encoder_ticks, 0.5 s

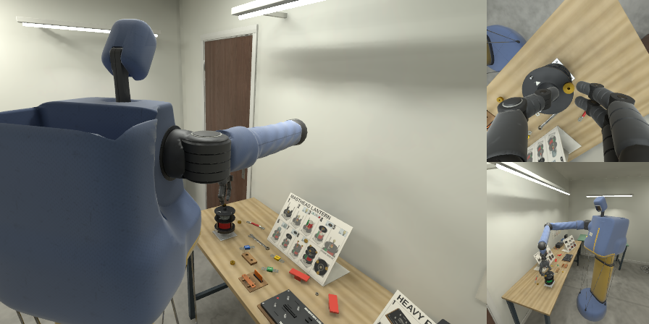R joints 89 26 -104 94 -75 -3 158, 781 -80 1053, 1 0 -100, 100 0 1, 29, tips 0 -28 177, 15 24 178, -15 24 178. Torso joints 937. Base. Camera -627 -501 1780, 92 21 -32, 23 -97 3
3060,2342,862,3118,1191,2018,3848,29,0,-28,177,15,24,178,-15,24,178,937,0,0,2048

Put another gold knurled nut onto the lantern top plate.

3086,2339,838,3125,1205,2040,3857,28,0,-27,177,15,24,178,-15,24,178,938,0,0,2048
